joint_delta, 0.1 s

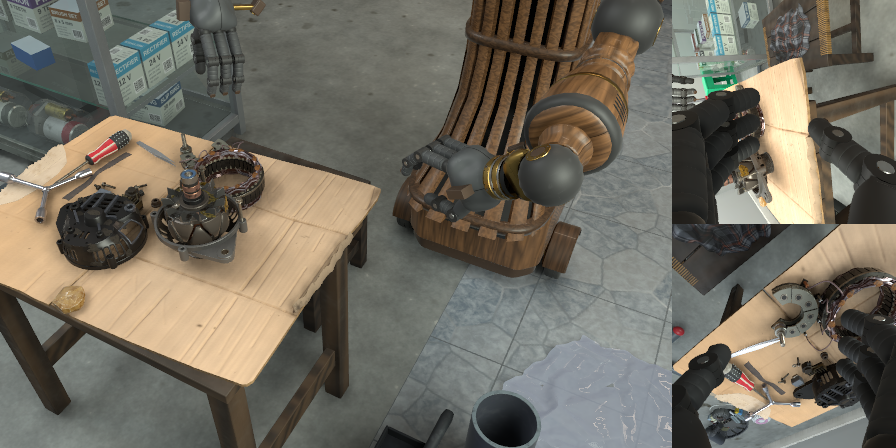R joints -1 40 110 39 -92 -47, 477 -411 653, 21 0 -98, 49 87 11, 89, tips 0 -54 145, 23 53 147, 0 52 146, -23 53 147. L joints 26 -3 60 52 -104 -104, 528 23 609, -30 -78 -54, 20 51 -84, 39, tips 0 29 145, 23 -28 146, 0 -28 147, -23 -28 146. Torso joints 582. Camera 1271 288 1242, -64 -37 -68, -48 88 -2

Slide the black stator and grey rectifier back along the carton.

done
